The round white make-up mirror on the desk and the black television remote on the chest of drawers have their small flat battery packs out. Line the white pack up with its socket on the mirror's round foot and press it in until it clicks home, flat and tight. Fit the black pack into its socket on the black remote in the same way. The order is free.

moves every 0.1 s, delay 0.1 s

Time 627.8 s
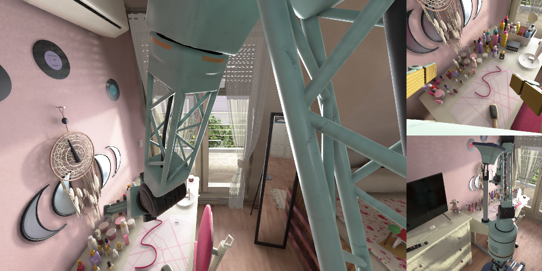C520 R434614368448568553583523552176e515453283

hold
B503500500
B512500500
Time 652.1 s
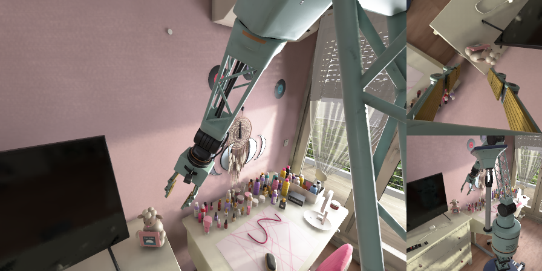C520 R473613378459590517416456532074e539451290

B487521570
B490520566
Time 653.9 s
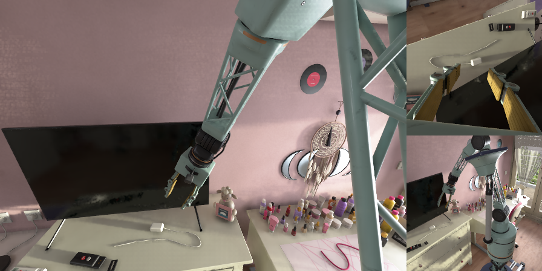C520 R473613378458589516417455532074e537451289

R468527491492510502500
R462531489490513503500
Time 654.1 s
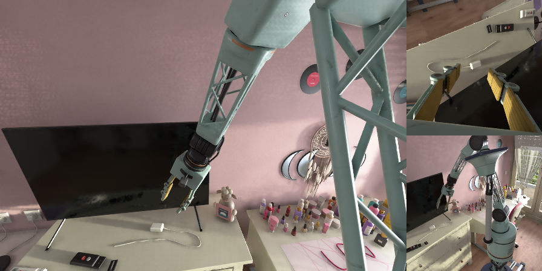C520 R467618376458590514419456539074e534452292

R459533487487516504500
R458534487485518505500
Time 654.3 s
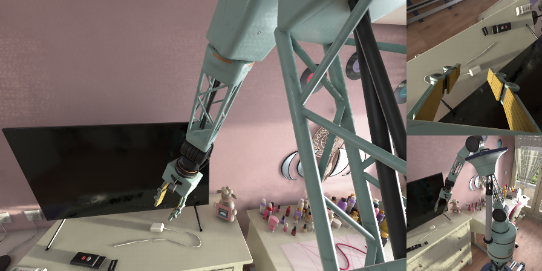C520 R459625374457590511425458551074e528455297

R460532488485518505500
R461531489484519506500
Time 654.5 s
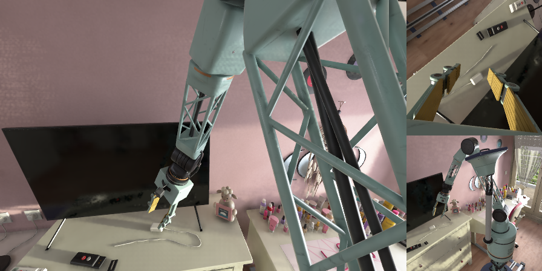C520 R450633371456590507434463566074e521459304

R462530489484519506500
R462530489485519506500
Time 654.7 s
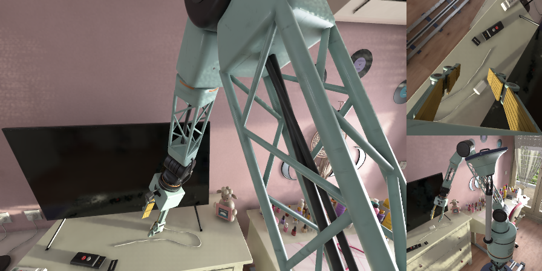C520 R441640368454589503446470579074e514464310

R460531488485519506500
R459532488485519506500
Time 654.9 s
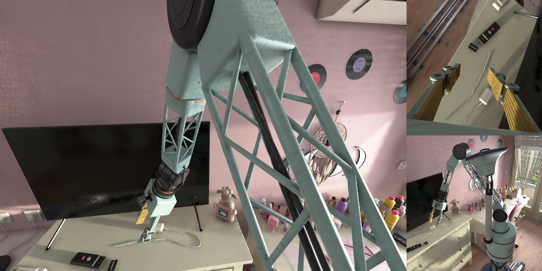C520 R433646366452588499459478589074e507469315

R458533489486517506500
R459532488487515506500
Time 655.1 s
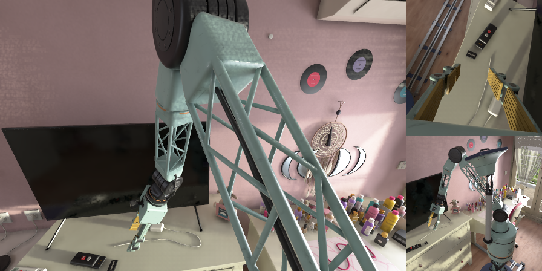C520 R424654363449586496472488595074e500475320

R464529490490512505500
R471523492493509504500
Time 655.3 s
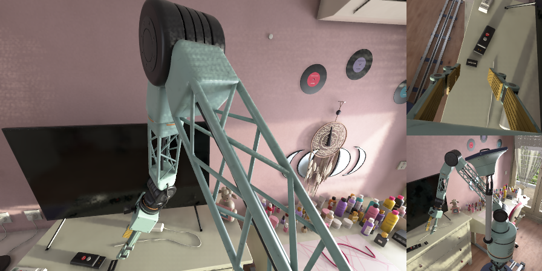C520 R415661360446584494483496598074e492481325

R478516494497505503500
R484512496
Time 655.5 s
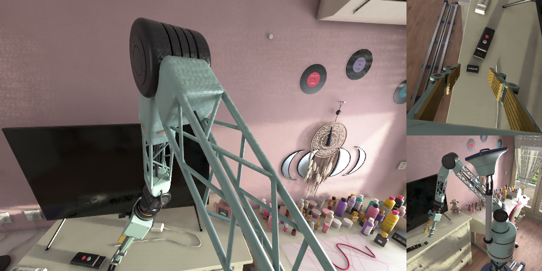C520 R409666358444583493489500599074e486486328

R492506498
hold
